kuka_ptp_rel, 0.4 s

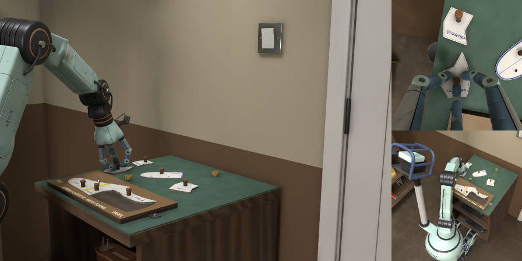R joints -27 6 104 -18 40 148, 489 201 25, 33 6 -94, -32 -93 -17, 22, tips 0 -19 146, 16 10 147, -16 9 147. Torso joints 51. Base. Camera -320 -1043 414, 67 72 -19, 73 -68 0

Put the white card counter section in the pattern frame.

GRIP(0.0)
SET_thumb({thumb_x 0.0, thumb_y 7.7, thumb_z 0.1})
SET_index({index_x -8.0, index_y -5.1, index_z 0.2})
SET_middle({middle_x 5.9, middle_y -2.9, middle_z 0.0})
